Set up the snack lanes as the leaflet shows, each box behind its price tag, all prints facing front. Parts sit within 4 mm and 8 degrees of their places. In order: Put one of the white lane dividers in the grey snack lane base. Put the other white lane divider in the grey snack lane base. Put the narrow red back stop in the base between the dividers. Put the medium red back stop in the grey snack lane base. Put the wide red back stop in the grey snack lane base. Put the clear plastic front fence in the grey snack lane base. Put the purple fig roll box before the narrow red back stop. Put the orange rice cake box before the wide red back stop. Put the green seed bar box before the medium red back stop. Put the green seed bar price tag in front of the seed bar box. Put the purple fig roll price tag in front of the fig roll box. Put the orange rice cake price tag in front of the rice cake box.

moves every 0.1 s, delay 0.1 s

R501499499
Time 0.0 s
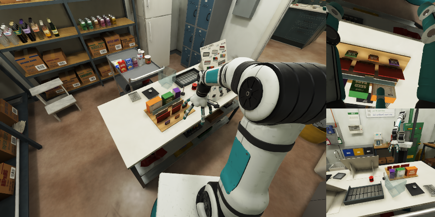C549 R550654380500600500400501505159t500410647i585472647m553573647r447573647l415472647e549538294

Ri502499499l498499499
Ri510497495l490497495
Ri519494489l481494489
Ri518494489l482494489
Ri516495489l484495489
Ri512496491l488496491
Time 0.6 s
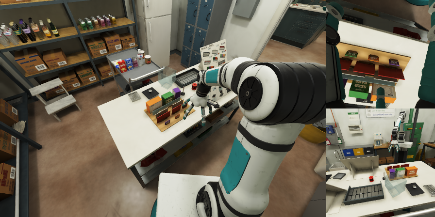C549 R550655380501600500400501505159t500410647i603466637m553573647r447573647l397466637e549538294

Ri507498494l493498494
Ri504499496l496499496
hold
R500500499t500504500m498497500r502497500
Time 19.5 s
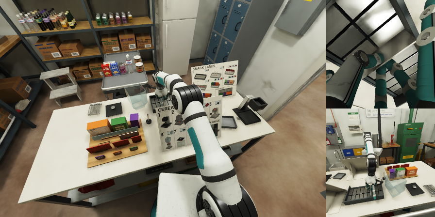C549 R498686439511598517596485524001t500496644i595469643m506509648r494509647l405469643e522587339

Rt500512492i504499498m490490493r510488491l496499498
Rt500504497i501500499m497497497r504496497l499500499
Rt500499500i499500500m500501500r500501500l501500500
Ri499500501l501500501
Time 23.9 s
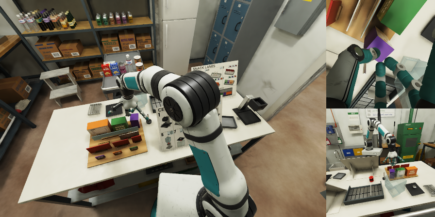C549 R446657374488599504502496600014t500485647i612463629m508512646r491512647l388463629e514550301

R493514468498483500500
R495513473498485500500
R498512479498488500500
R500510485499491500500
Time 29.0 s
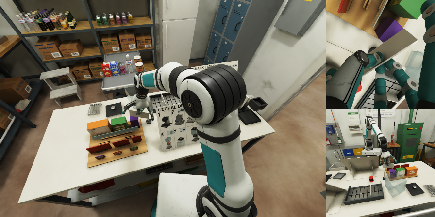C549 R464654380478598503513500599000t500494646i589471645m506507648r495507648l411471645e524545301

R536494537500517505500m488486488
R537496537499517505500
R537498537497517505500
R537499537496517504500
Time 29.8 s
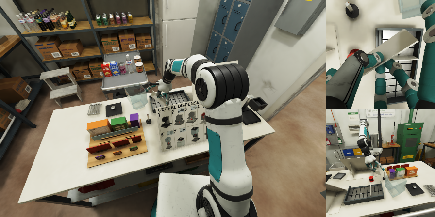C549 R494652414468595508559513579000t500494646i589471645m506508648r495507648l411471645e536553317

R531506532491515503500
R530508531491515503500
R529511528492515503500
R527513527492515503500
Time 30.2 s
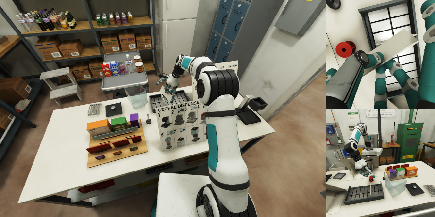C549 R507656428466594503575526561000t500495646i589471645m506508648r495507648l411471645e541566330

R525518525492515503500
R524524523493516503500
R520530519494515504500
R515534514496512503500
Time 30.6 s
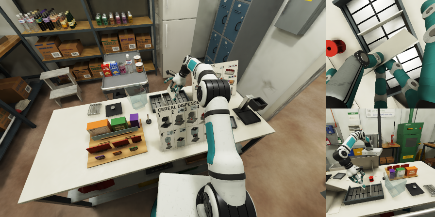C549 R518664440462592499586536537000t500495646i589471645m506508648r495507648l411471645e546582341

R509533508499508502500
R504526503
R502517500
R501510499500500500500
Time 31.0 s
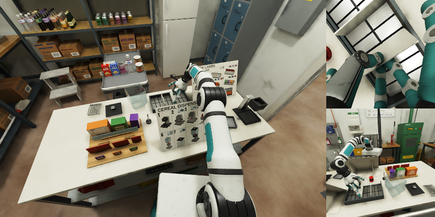C549 R522678444459591501588540525000t500495646i589471645m506508648r495507648l411471645e548594345

R501504498
hold
hold
Rt501517488m488487490r514481484
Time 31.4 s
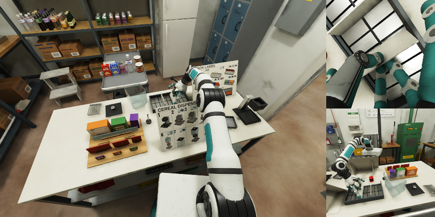C549 R522681444459591501588540525000t500495646i589471645m506508648r495507648l411471645e548595346

R500499499t501517488
R499501500499500499500t501517488
R498504500498499498500t501517488m488487489
R498506499t501517488
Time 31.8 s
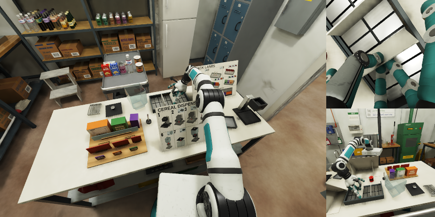C549 R522682445460592500589539525000t500495645i589471645m506508648r495507648l411471645e548597346

R499505498t501517488
R499504498t501517488
R498502499t502517488
R496501499502500496500t502517488
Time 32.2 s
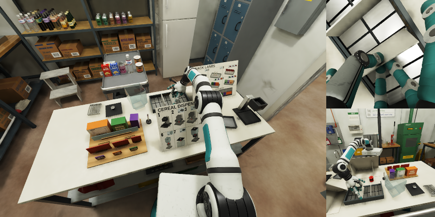C549 R520685445460592499589539525000t500495645i589471645m506508648r495508648l411471645e547600347

R494499498503500491500t502517489m489488490
R492498497503500487500t502517489
R492499497504500485500t502517488
R492501497505500483500t502517488
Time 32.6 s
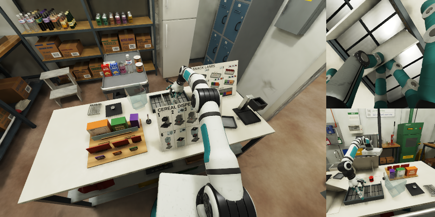C549 R518685445474597503593524526000t500495645i589471645m506508648r495508648l411471645e543595346

R492502497505500482500t502517489
R491503497505500482500t502516489
R492504497504500483500t502516489
R495501497503500490500t502517488r515480483
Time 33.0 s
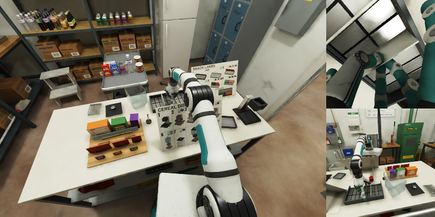C549 R515686444500600510596497527000t500495645i589471645m506508648r495508648l411471645e535590343

Rt502517489r514481484
Rt502517489
Rt502516489
Rt501513491m491491492r511485488
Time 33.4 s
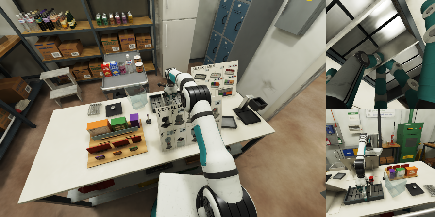C549 R515686444506599512596491527001t500495646i589471645m506509648r495508648l411471645e531589342

Rt500504498m497497498r504495497
Rt500499500m501500500r500500499
Rr499500500
Rt500499499m500500499r500500499
Rt500499499m500500499r500500499
Rt500497499m501502499r499502499
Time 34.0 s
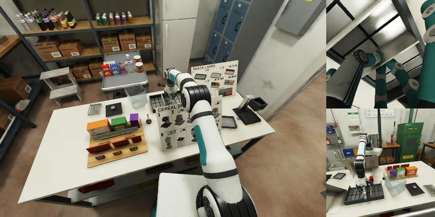C549 R515686444506599512596491527005t500493646i589471645m508510648r494510648l411471645e531589342

R501499499500500499500t500493500i508497496m502504499r496504499l492497496
Rt500491501i515495491m502503499r497504499l485495491
Rt500494501i518494488m501502499r498502499l482494489
Rt500498501i514495490l486495490
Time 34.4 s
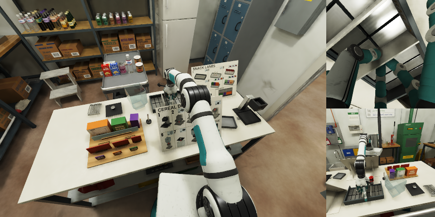C549 R515686444507599512596490527015t500485646i599468640m510513647r491513647l401468640e531590342

Ri510497493l490497492
Ri506498495
Ri503499497m499500500
Ri502499498l496499496
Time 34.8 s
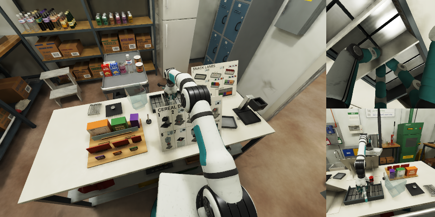C549 R515686444507599512596490527016t500485646i611464631m510513647r491513646l391465633e531590342

R501498499i504499496
R501495499i504499496m500499500l496498496
R501490499i502499498
R501481498i502499498
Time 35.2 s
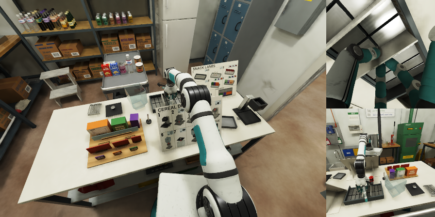C549 R515685444507599512596490527016t500485646i611464631m509513647r491513646l389464631e531589342

R500473498l498499498
R496465496500498501500i501500499
R491458493500495501500
R485455488499491500500
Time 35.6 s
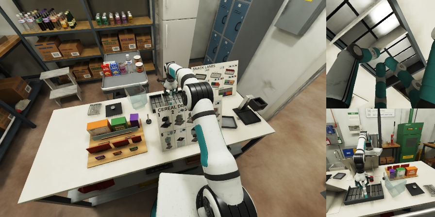C549 R513672443505599512595491529015t500485646i613463629m509512647r491513646l387463629e531584340

R479455483499488500500
R475458478499486500500
R474461475498485500500
R472464472498484501500
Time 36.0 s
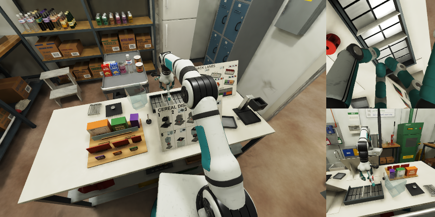C549 R503654435503599512588491547015t500485646i613464629m509512647r491513646l387463629e529572332

R472466470498484501500
R472468467498484500500
R472471466498483500500
R472472464498483500500
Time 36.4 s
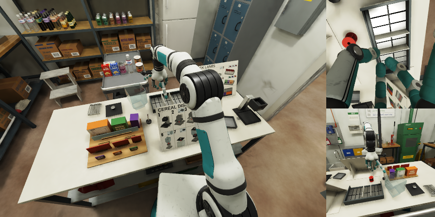C549 R489638420500600510571493570015t500485646i613464629m509512647r491513646l387463629e526559320

R473473462498484500500
R474475461498483500500
R475477460498483500500
R475479458498483500500
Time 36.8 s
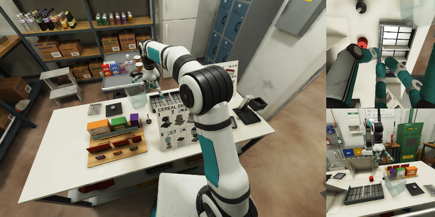C549 R478628406499600508553494584015t500485646i613464629m509512647r491513646l387463629e525552312

R476481456498482500500
R478484456498482500500
R479488456498482499500
R481493455498482499500
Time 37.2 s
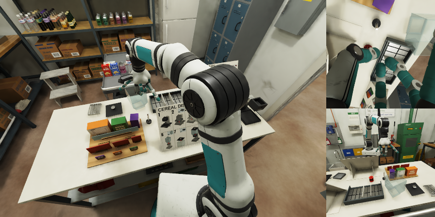C549 R468621387497600505528496596015t500485646i613464629m509512647r491513646l387463629e524545300

R483499455498482499500
R485507456498482499500
R487516457499483500500
R490527461499484500500
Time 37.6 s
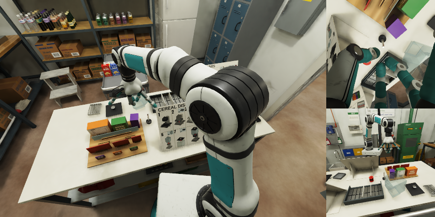C549 R460624365498600502498498600015t500485646i613464629m509512647r491513646l387463629e526539288

R493536467499485499500
R495543474499487499500
R497547480499490500500
R499550486499492500500
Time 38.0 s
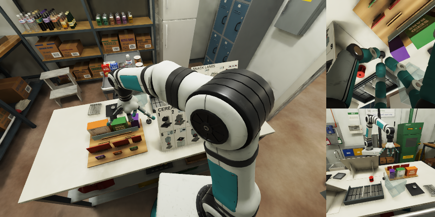C549 R457640355499600501480499598015t500485646i613464629m509512647r491513646l387463629e525539286

R501551490499493500500
R501548493500496500500
R501543496500498500500
R501536498
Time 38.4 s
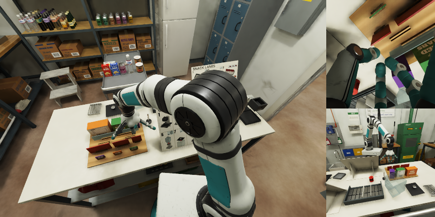C549 R457662351500600500471500596015t500485646i613464629m509512647r491513646l387463629e519542291

R501528498
R501518498
R501510499
R501504499
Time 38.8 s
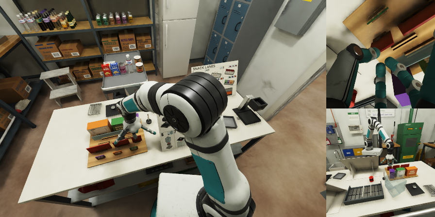C549 R457674350500600500471500596015t500485646i613464629m509512647r491513646l387463629e514547295

hold
R501499499
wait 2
R501502499
R501506499
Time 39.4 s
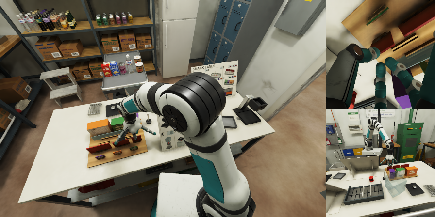C549 R457674350500600500471500596015t500485646i613464629m509512647r491513646l387463629e514547296

R501511499
R501514500
R500512500
R501507499
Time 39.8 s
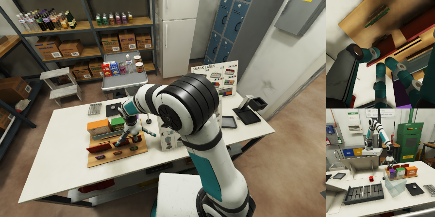C549 R457680351500600500471500596015t500485646i613464629m509512647r491513646l387463629e511549298

R501503498
R501500499
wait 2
Rt500501500m499499500r501499500
Rt500505500m497496500r503496500
hold
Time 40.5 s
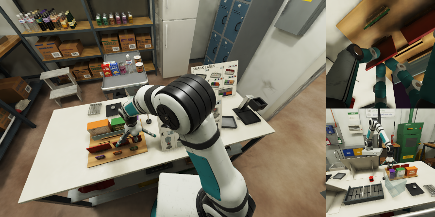C549 R457681350500600500471500596013t500486647i613464629m508511647r492512647l387463629e511550298

Rt500505500m497496500r503496500
Rt500505500m497496500r503495500
Rt500505500m496495500r504495499
Rt500500499m498499500r505494502
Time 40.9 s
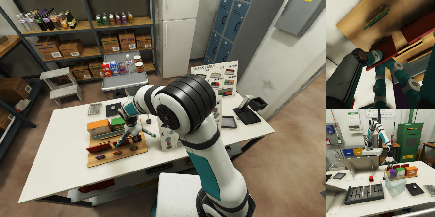C549 R456681350500600500471500596005t500491647i613464629m507508648r493509648l387463629e511549298

Rt500505496i499500501m496496496r504496496l501501501
Rt500512492i496501504m492490492r508490491l503501503
Rt500519488i494502505m489486488r511486485l506502505
Rt500519488i494502506m488485488r512485486l506502505
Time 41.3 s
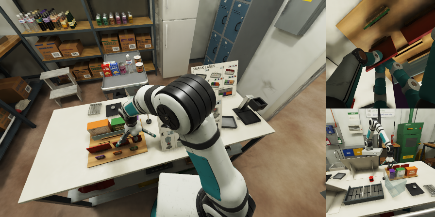C549 R457681350500600500471500596002t500492646i611464631m506507647r494507648l388464630e511549298

Ri494502505l506502505
Ri494502505l506502505
Ri494502505l506502505
Ri494502504m489484488r512486488l506502504
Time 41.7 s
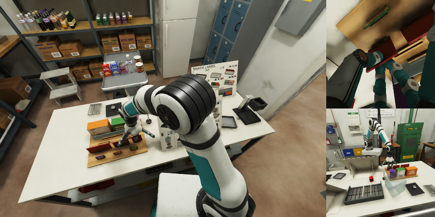C549 R457681350500600500471500596001t500493646i603467638m506507647r494507648l397466637e511549298

R501498499i497501502l505502504
R501495499
R501490499i497501502m488484487r511486488l504501502
R501482499i496501502l501500500
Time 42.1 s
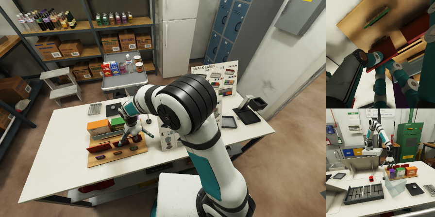C549 R457679350500600500471500596001t500493646i599468640m506507647r494507648l402468641e512549297

R500474501
R498466507501500500500i497501501l502501501
R497461514502499500500i496501502r511486489l505502503
R496461524502497500500
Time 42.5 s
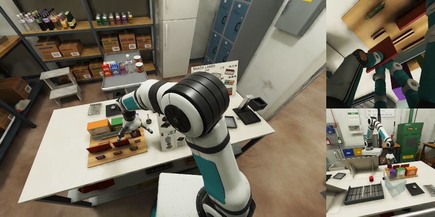C549 R456668353500600501471499596002t500493646i595469642m505507647r494508648l403469642e515546295

R495465534503496500500i495502502m488484486r511487489l504501502
R497471542503496500500
R500477547504495500500
R505483548504495500500l502501501
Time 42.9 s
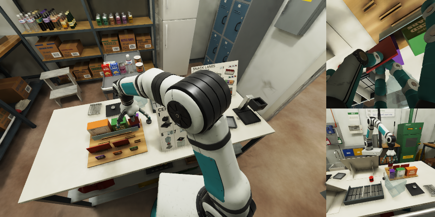C549 R454654369499600505465495594001t500493646i589471645m505507647r494508648l408470644e516546297

R508486549504495500500
R513488549505495500500
R517491548505495500500
R521493546505495501500m487483486r511487490l501500500
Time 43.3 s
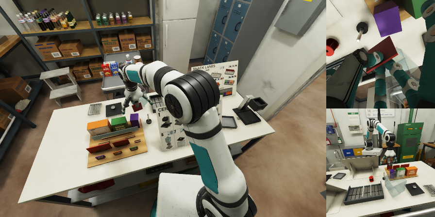C549 R458648391499599511458490590002t500493646i589471645m505507646r494508648l410471645e515552306

R524495545505495501500
R528496543505495501500
R532498541505495501500
R535499538505495501500
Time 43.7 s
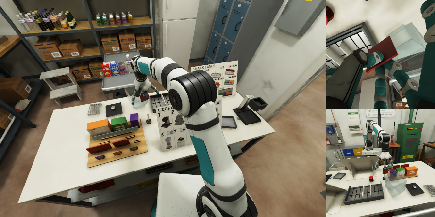C549 R468647412497599517451484586002t500493645i589471645m505507647r494508648l411471645e518557314

R538501535505495501500
R541503532505495501500
R543505529505495501500t499517488m487482485r511488490
R545509525505495501500
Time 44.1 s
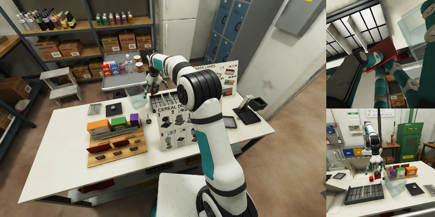C549 R485648428493597523445478580002t500493645i589471645m505507647r494508648l411471645e524560321

R546513521505495501500
R542518515504495501500
R536523509503495501500
R525525505503497501500
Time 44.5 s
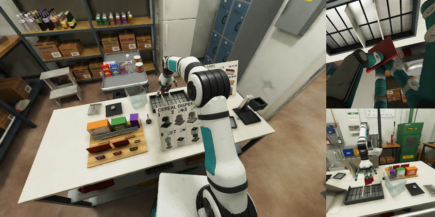C549 R503656437490596527439472574002t500493645i589471645m505507647r494508648l411471645e532562325

R514523501
R506516499t499517489m486482485r511489491
R502510499
R501504499
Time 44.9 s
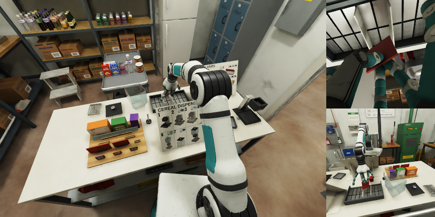C549 R508665438488595529438470572002t500494645i589471645m505507647r494508648l411471645e535564327

Rt499517488m486482484
Rt499517488
Rt499517488
R501499499t499517488m485481483
R501502499498499502500t499517488r510489491
R501506499495499503500t499517488
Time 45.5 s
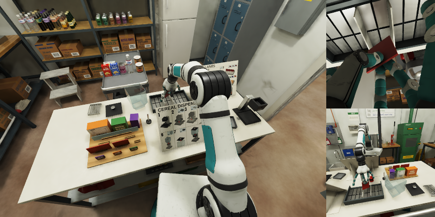C549 R508666438489595529438470572002t500494645i589471645m505508647r494508648l411471645e535564328

R502509499t499517488
R501511498499501502500t498517489
R501511496503506504500t498517489r511490492
R502510494506511505500t498517489
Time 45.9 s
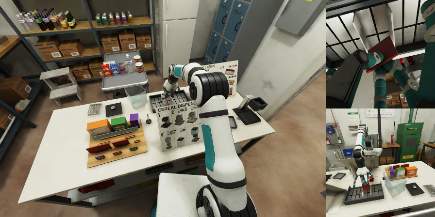C549 R508670437485596525439472574002t500494645i589471645m505508647r494508648l411471645e535567330

R502507494506512505500t498517489
R502506494506511505500t499516489m487481485r512484487
R502506495505510505500t499516489m487481484
R502506495505509505500t499516489m486481484
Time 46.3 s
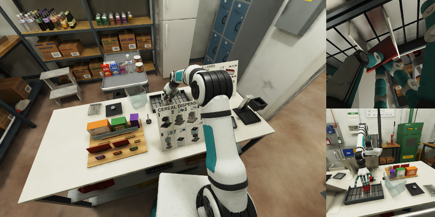C549 R508674436483592535454461580002t500494646i589471645m505508647r494508648l411471645e536564328

R502505496505509505500t499516488m486481483r512485487
R502505496504509506500t499516488
R502505496504509506500t498517488
R502505496504508505500t498517489
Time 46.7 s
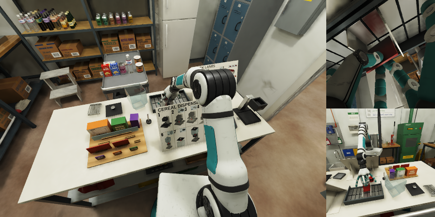C549 R509677435481588544469452582001t500493645i589471645m505507646r494507647l411471645e536562326

R501502497503505503500t498517489r513486488
Rt498517489
Rt498517489m486481484
Rt498517489
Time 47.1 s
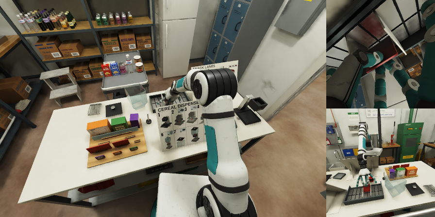C549 R509678434481585549478448582001t500493646i589471645m505507646r494507647l411471645e536561325

R501499499t498517489
R500500499503500501500t498517489
R500502499505501502500t498517489
R500502498506501502500t498517489m486480483
R501502499506501501500t498517489
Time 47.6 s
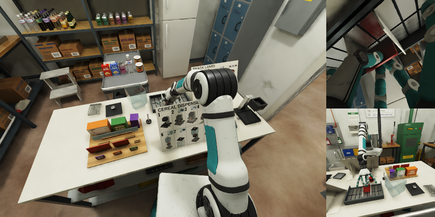C549 R509679434480583552479445581001t500493646i589471645m505507646r494508647l411471645e536561325

R502503499t498517489
R502505499501500500500t498517489
R502504500501498500500t498517489
R501502501502497501500t498517489m487480483r513487488
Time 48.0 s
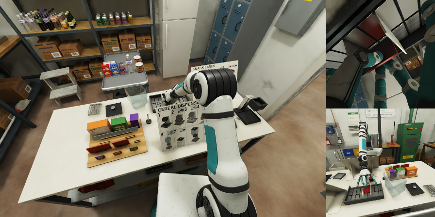C549 R509681435480580556480440578001t500493646i589471645m505507646r494508647l411471645e536561326

R500500500502501501500t498517489
R499500500501506500500t498517489
R497499501499504500500t498517489
R498498503496499499500t498517489
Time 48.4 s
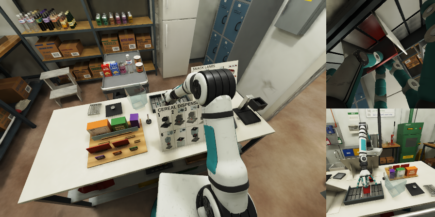C549 R508682435480579559482438577001t500493646i589471645m506507646r494508647l411471645e535562326

R501498504493495498500t498517489
R503498504492495498500t498517489
R500498505490499498500t498517489r513487488
R498498506487503496500t499517489
